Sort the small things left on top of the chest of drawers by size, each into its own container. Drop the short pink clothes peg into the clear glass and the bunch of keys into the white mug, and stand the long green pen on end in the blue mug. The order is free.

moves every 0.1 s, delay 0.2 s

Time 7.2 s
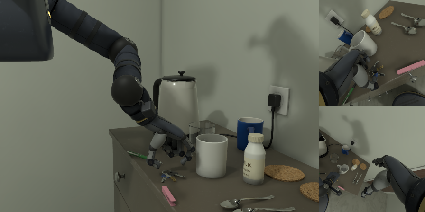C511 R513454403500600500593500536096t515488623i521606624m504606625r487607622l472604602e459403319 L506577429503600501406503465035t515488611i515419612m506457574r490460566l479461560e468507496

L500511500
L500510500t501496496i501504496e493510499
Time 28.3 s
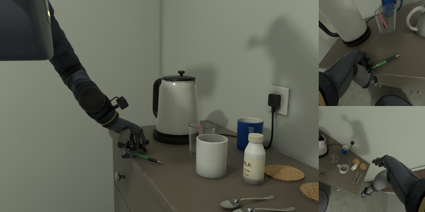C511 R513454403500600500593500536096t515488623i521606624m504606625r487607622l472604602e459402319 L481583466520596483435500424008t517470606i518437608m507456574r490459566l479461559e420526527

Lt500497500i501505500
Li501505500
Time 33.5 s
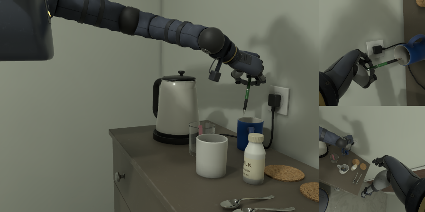C511 R513454403500600500593500536096t515488623i521606624m504606625r487607622l472604602e459402319 L570530491525562574405500532001t518465606i519444608m507455563r490457557l478459551e474480512

L500500500
hold
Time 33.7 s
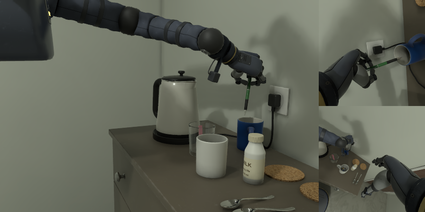C511 R513454403500600500593500536096t515488623i521606624m504606625r487607622l472604602e459402319 L570530491526562574406500533001t518466606i519444608m507455564r490457557l479459552e474480512

hold
hold
L500507500
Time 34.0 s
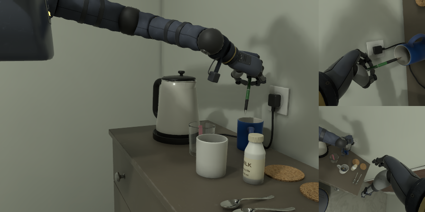C511 R513454403500600500593500536096t515488623i521606624m504606625r487607622l472604602e459402319 L570530491526562574405500533001t518466606i519444608m507456565r490457557l479459552e474480512

L500516500500500501500
L499526500
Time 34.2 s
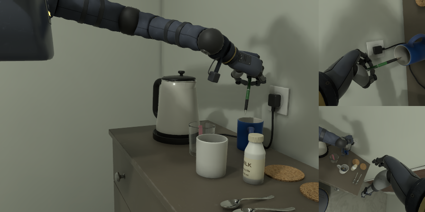C511 R513454403500600500593500536096t515488623i521606624m504606625r487607622l472604602e459402319 L570531491526562574405500533001t518466606i519444608m507456565r490457557l479459552e474481512

L500531500
L500534500e500515490
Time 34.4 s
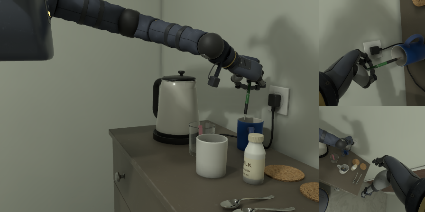C511 R513454403500600500593500536096t515488623i521606624m504606625r487607622l472604602e459402319 L570536491525562574405499533001t518466606i519444608m507456565r490457557l479459552e474484510

L500534500e500514489
L499529500
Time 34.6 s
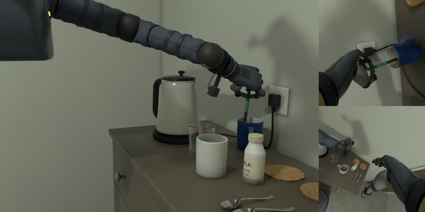C511 R513454403500600500593500536096t515488623i521606624m504606625r487607622l472604602e459402319 L570546492525562574405499532001t518466606i519444608m507456565r490457557l479459552e473487508

L499522500
L500515500
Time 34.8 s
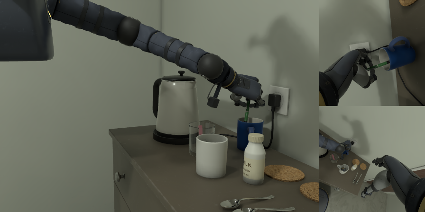C511 R513454403500600500593500536096t515488623i521606624m504606625r487607622l472604602e459402319 L570551491525562574405499532001t518466606i519444608m507456565r490457557l479459552e473490506

L499510500t500498499i500503498r500500501
L499505500t500499500i500501500r500500501
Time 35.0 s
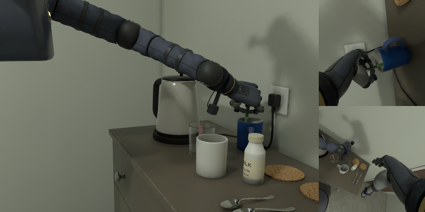C511 R513454403500600500593500536096t515488623i521606624m504606625r487607622l472604602e459402319 L570555491525562574405499533001t518466606i519444608m507456565r490457557l479459552e473492504

Lt500501500i500499500r500500499
Lt500503500i500498500r500500499
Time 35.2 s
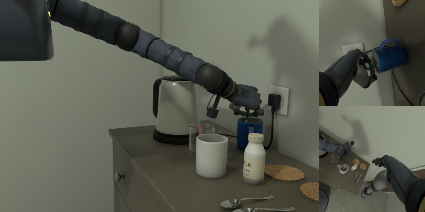C511 R513454403500600500593500536096t515488623i521606624m504606625r487607622l472604602e459402319 L570555491525562574405500533001t518466606i519444608m507456565r490457558l479459552e473493504

Lt500504500i500497499
Lt500504501i499493500m500501503r500501502l500501502
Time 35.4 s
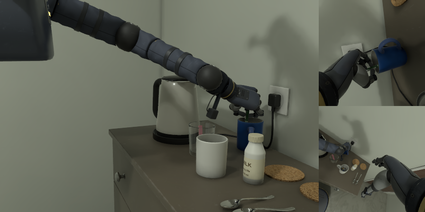C511 R513454403500600500593500536096t515488623i521606624m504606625r487607622l472604602e459402319 L570556491525562574406500533003t518468606i519443608m507456565r490457557l479459552e473493504

Lt500502500m500501506r500501504l501502503
Lt499500500i499496500m500500506l500502505
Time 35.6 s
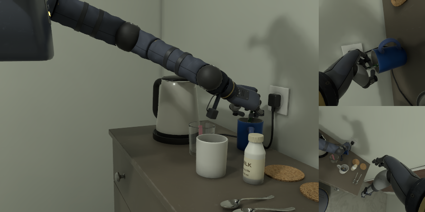C511 R513454403500600500593500536096t515488623i521606624m504606625r487607622l472604602e459402319 L570556491525562574405500533007t518470606i519440608m507456565r490458558l479459552e473493504

Lm500500505l500501504
Lm499500504r500500502l500500503
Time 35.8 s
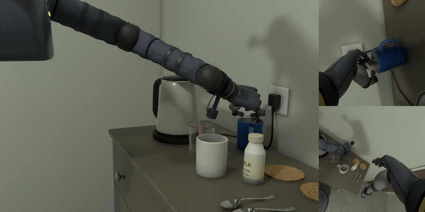C511 R513454403500600500593500536096t515488623i521606624m504606625r487607622l472604602e459402319 L570556491525562574405500533009t518470606i518436608m507457570r490459561l479461555e473493504

hold
Lr500500502l500500502
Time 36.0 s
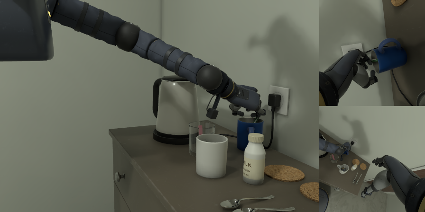C511 R513454403500600500593500536096t515488623i521606624m504606625r487607622l472604602e459402319 L570556491525562574405500533009t517470606i518436608m506457573r490459562l479461558e473493504

Lr500500502
L500498500
L500492498501500499500r500500502
